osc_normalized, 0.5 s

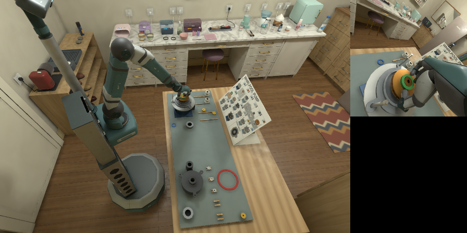R 534 -8 1036, 0 0 -100, 100 -5 0, 30, tips 15 16 107, 16 79 108, 6 44 71. Base. Camera 6 -718 1921, 34 53 -78, 84 -54 0

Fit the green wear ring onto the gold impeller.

[0.001, -0.001, 0.078, 0.000, 0.000, 0.000, 0.65, 0.009, 0.052, -0.006, 0.007, -0.043, -0.003, 0.000, -0.007, 0.003, 0.000, 0.000, 0.000]
